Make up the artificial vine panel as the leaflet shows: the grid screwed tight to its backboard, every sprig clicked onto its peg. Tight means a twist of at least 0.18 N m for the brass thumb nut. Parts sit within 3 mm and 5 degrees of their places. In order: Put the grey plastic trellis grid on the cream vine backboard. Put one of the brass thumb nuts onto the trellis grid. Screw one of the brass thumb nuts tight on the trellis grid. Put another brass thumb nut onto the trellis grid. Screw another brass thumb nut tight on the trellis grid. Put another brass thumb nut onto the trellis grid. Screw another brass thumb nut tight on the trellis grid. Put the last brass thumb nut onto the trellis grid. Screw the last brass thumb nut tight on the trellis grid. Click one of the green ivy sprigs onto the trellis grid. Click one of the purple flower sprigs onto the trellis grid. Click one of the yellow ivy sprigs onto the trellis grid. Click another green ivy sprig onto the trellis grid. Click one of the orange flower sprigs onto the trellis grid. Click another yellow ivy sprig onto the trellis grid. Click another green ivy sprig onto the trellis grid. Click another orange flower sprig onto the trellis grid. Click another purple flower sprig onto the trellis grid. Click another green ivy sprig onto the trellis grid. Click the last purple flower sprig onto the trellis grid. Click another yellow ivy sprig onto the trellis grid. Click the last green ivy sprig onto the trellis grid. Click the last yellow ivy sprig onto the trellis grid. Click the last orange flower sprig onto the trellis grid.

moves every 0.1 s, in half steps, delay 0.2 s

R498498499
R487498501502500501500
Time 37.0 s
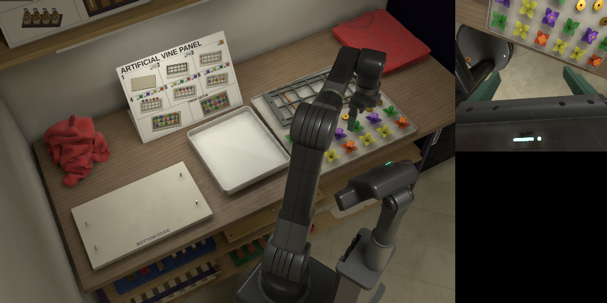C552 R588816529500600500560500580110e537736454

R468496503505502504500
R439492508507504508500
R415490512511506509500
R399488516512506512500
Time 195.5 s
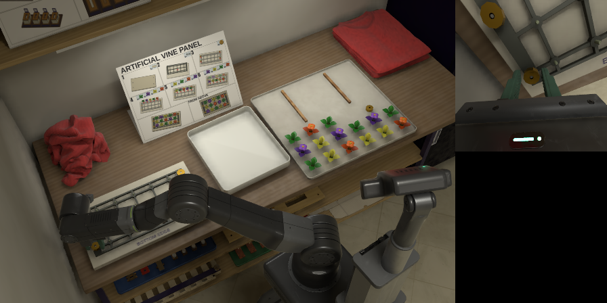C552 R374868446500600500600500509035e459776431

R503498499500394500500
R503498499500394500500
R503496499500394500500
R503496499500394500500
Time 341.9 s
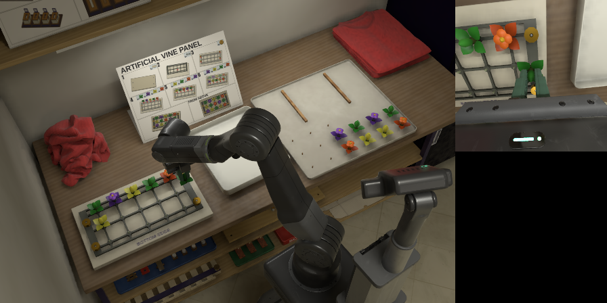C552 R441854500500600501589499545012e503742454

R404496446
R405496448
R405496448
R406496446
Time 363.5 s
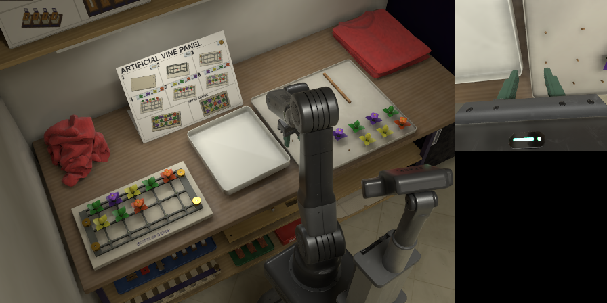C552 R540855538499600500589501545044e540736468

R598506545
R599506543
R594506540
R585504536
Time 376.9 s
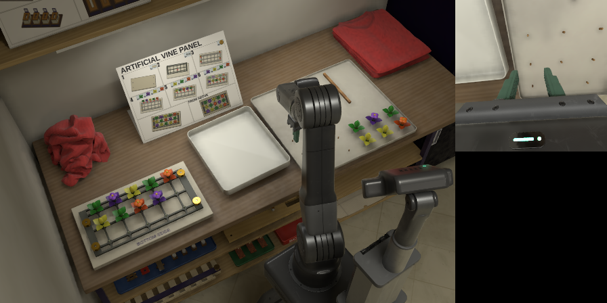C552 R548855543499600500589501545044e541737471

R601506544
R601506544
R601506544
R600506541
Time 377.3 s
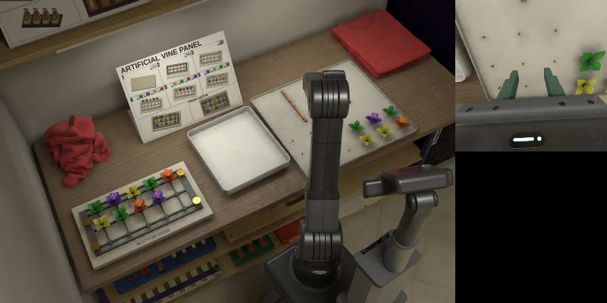C552 R570857553499600500589501546044e549741481

R593506538
R583506535
R563504526
R539500515
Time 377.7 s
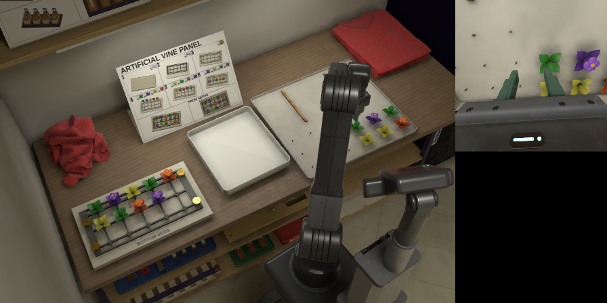C552 R591858562499600500589501546044e559747490

R517498506
hold
hold
hold
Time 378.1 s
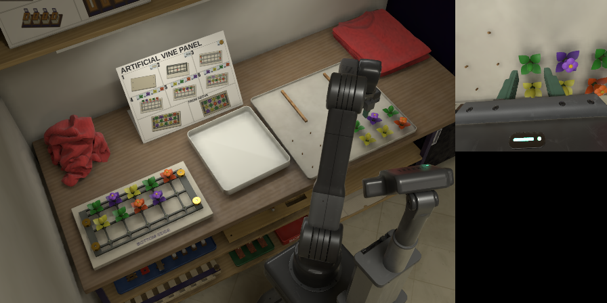C552 R598859565499600500589501546044e564751494

hold
hold
R497498497
hold
R497498497
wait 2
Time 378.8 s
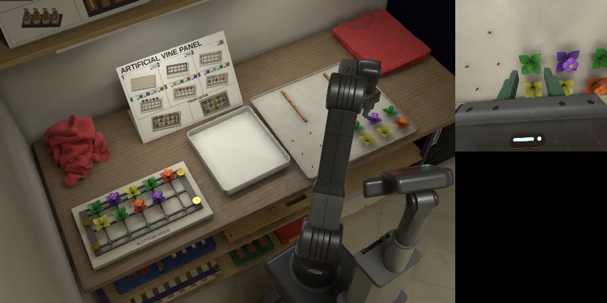C552 R598859565500600500589500545044e564751494

R498512499
R498524499
R499532497
R499532497
R499528497
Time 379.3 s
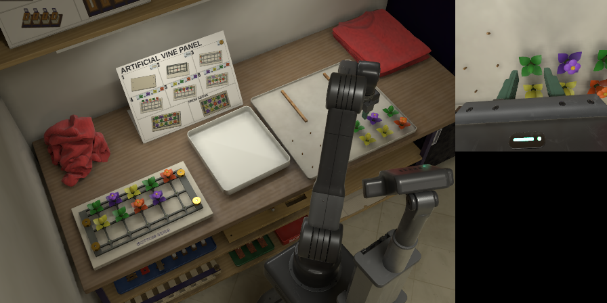C552 R598862565500600500589500545044e564752495

R499520497
hold
R499502497
R499498497500502500460
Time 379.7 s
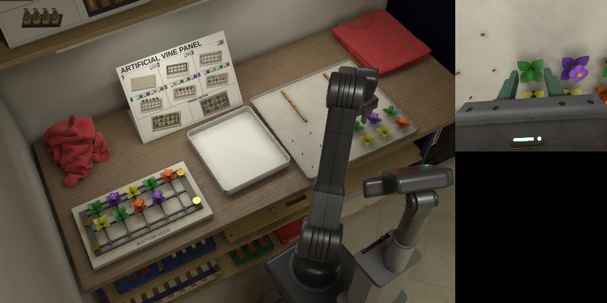C552 R598868565500600500589500545044e564754498

R499498497500502500460
R498498499501500498460
R498498499501500498464
R499498497500500500500
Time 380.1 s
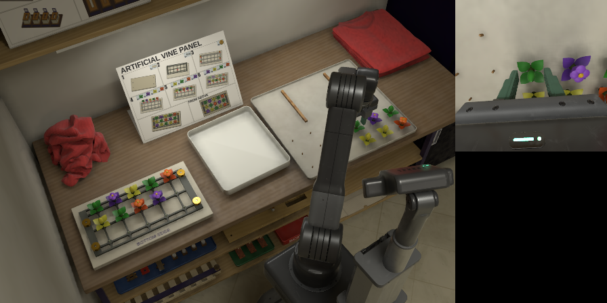C552 R598868565500600500589500545036e565754498

hold
hold
hold
hold
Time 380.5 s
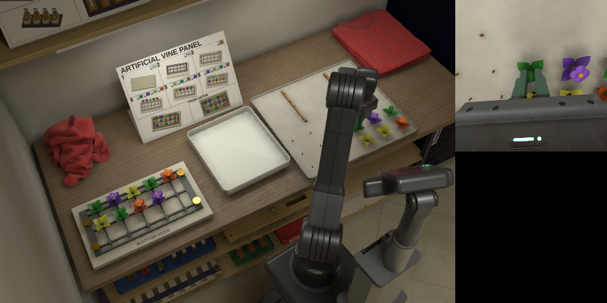C552 R598868565500600500589500545012e564754498

hold
R499480497
R497460497
R483446490
R462446483
R434462472
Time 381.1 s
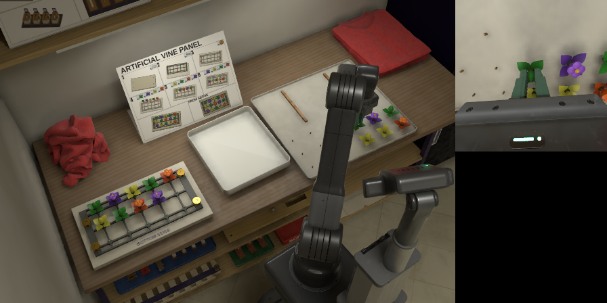C552 R597863565500600500589500545012e564753496

R413482460
R402492455
R400496455
R399496456
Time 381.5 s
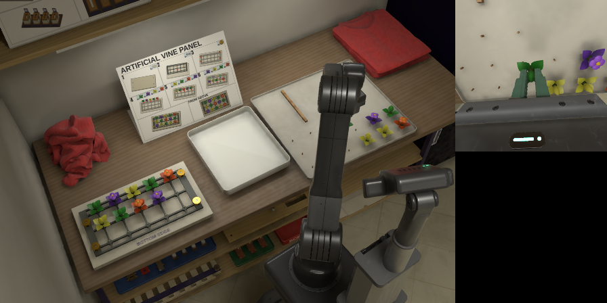C552 R582856558500600500589500545012e557746488

R400496455
R402496455
R402496455
R399496456
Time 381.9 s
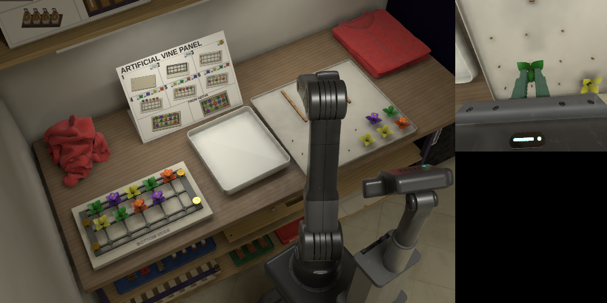C552 R561856549501600500589499545012e547740479

R399494456
R401494457
R402496455
R402496455
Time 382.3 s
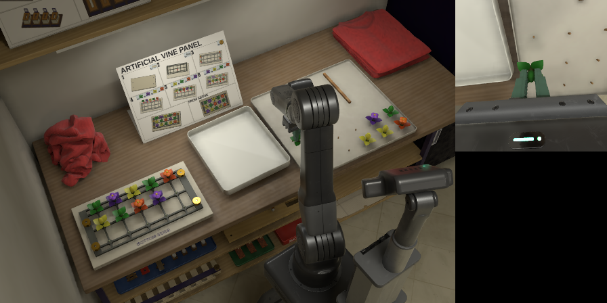C552 R539855540501600500589499545012e540737470

R401496457
R401496457
R399496456
R399496456
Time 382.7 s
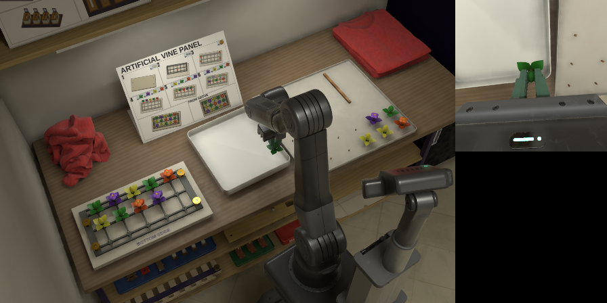C552 R518854531501600500589499545012e534735463

R401496457
R401496457
R401496457
R401496457
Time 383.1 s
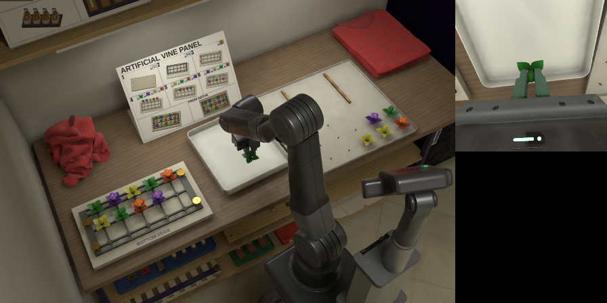C552 R497854522501600500589499545012e528735459

R401496457
R400496459
R400496459
R400496459
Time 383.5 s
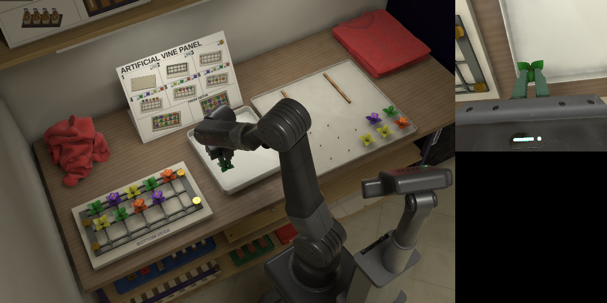C552 R475853513501600500589499545012e520736456

R401496457
R401496457
R404498459
R412500462
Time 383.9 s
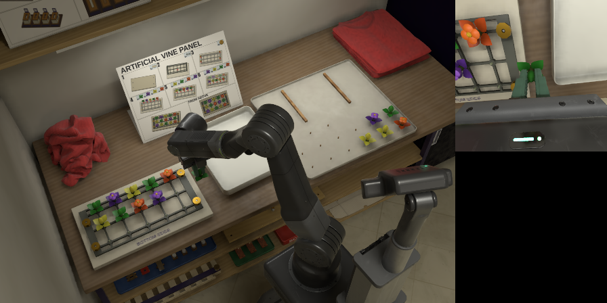C552 R454852504501600500589499545012e511739454

R427504467
R456514480
R484520493
R496514498
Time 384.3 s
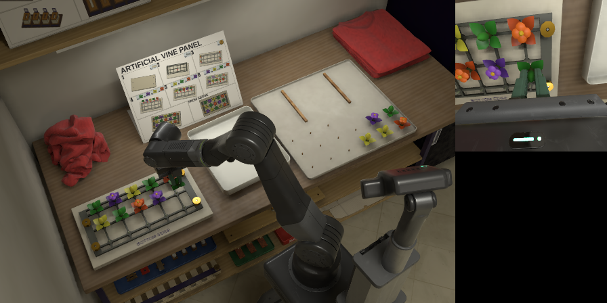C552 R436853496501600500589499545012e500743452

hold
hold
hold
hold
R504498500
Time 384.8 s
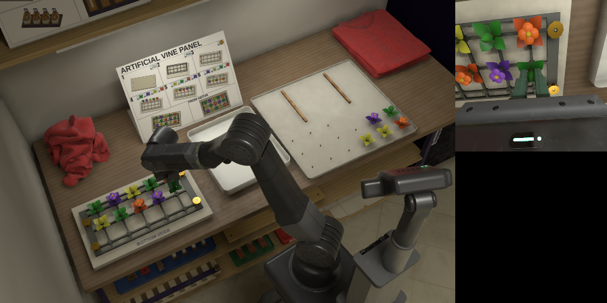C552 R435856496500600500589500545012e497745453

R506498501
R505498502
hold
hold
hold
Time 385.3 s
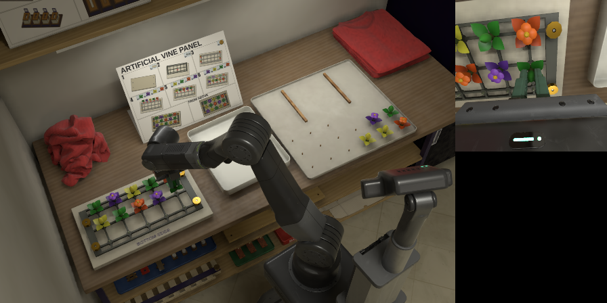C552 R435856496500600500589500545012e498744453

R503508497
R504516495
R502520495
R502518496
R503516499
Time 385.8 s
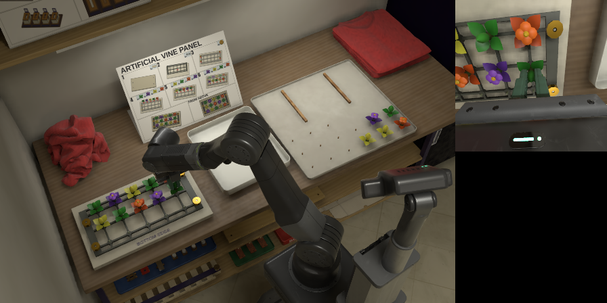C552 R435858496500600500589500545012e497745453

R503514499
R503508499
hold
R503502499
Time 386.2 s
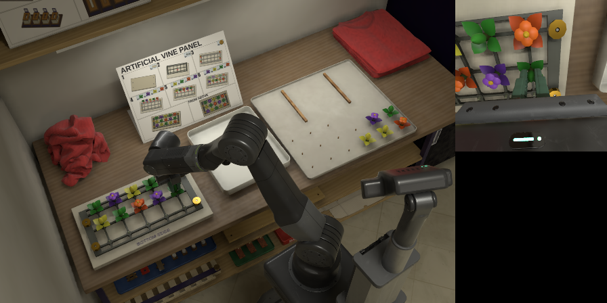C552 R435861495500600500589500545012e495746453

R503498499
R503496499
hold
hold
R503500499
R503502499500500500532
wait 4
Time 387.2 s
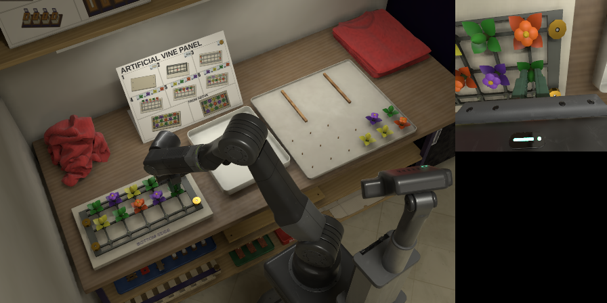C552 R435861495500600500589500545015e495746453

hold
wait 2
R503480499
R504458500
R515438505
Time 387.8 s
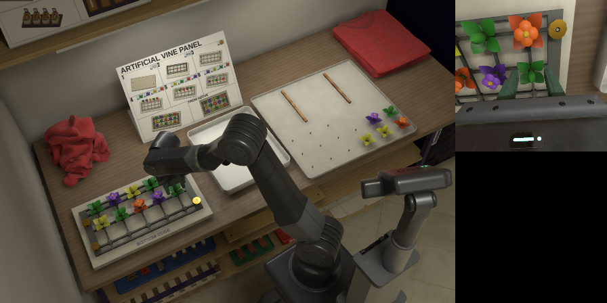C552 R435862495500600500589500545044e495746453

R530432511
R559446525
R585468536
R599490543
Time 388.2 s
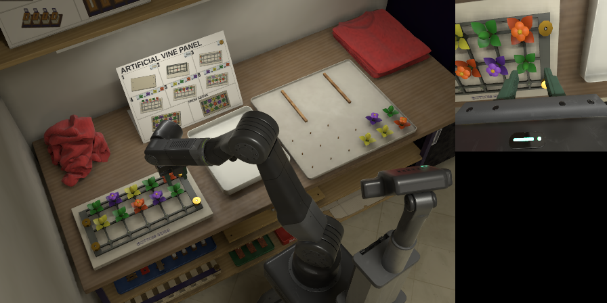C552 R439849497500600500589500545044e502742452

R604502543
R606506543
R603506544
R603506544
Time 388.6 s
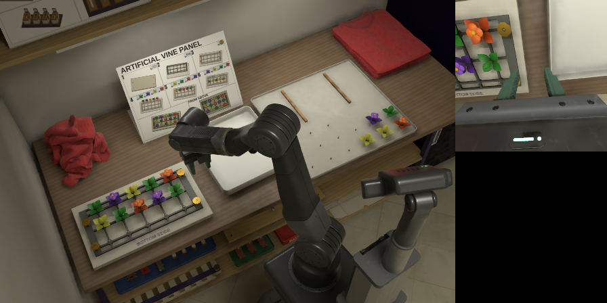C552 R458847505500600500589501545044e514737452

R604506543
R604506543
R603506544
R603508544
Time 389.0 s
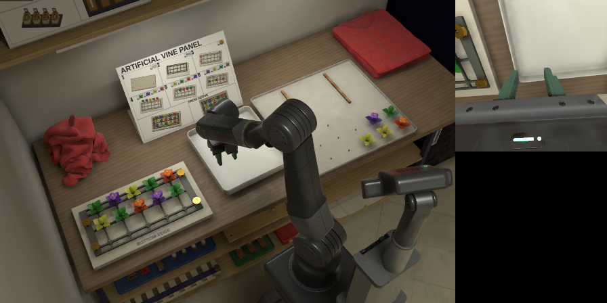C552 R482849516499600499589501545044e523735454

R605508545
R605506545
R603506544
R603506544
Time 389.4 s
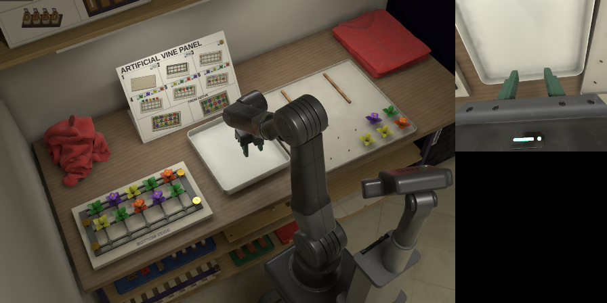C552 R504851525499600499589501545044e530734457

R603508544
R603508544
R602508546
R602506546
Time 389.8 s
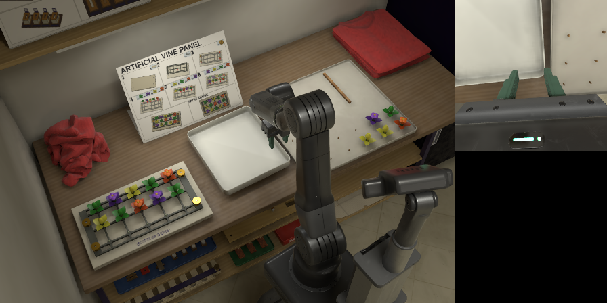C552 R526852535499600499589501545044e535735463

R603506544
R603506544
R603508544
R603508544
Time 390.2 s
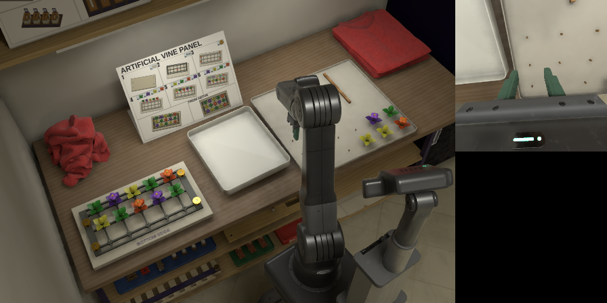C552 R548854544499600500589501545044e541737471

R603506544
R601506544
R601506544
R601506544
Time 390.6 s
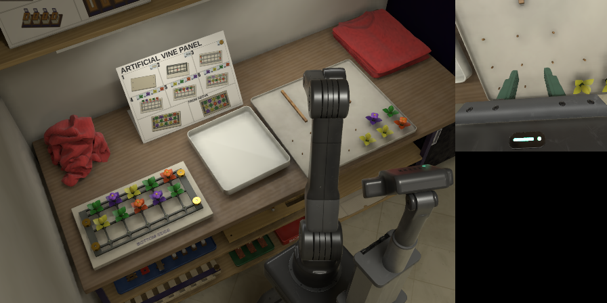C552 R571855554499600500589501545044e549741481

R601506544
R601506544
R600506541
R595506538
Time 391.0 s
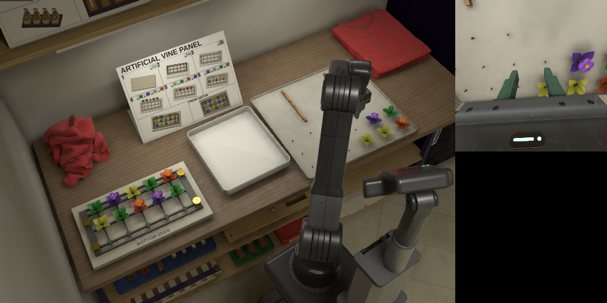C552 R592857564499600499589501545044e559748491

R585506536
R565504527
R541500516
R519498506
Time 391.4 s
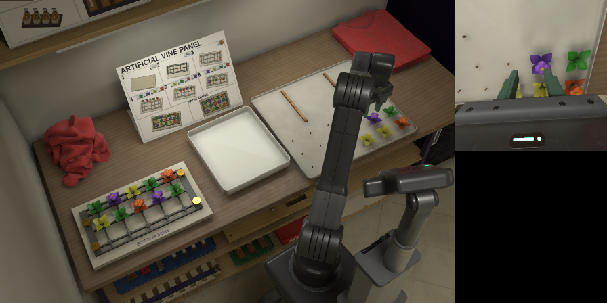C552 R612859572499600499589501545044e570757500

hold
hold
hold
hold
hold
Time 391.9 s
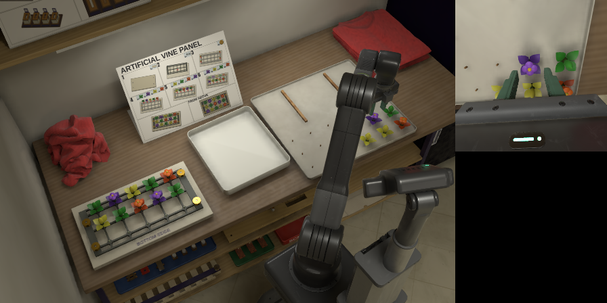C552 R616859574500600500589500545044e573760502

R495498496
hold
hold
R499498497
hold
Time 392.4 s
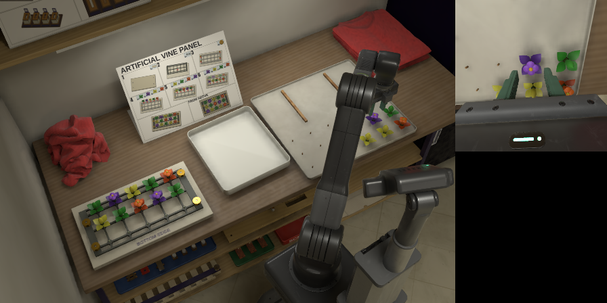C552 R615859574500600500589500545044e573759502

hold
R499508497
R499520497
R499530497500498500500
R499532497
R499528497
R498522499
